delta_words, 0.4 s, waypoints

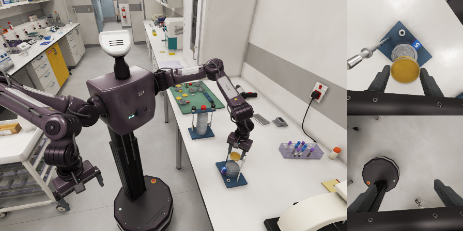R -315 586 339, 0 100 0, -70 0 -72, 110. L 322 731 643, 0 100 1, -79 -1 62, 56. Base. Camera 901, -1 59 81, 100 1 0

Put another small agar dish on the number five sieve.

R down 1 near 2 L down 58 tipaway 0 close 4 B500500500
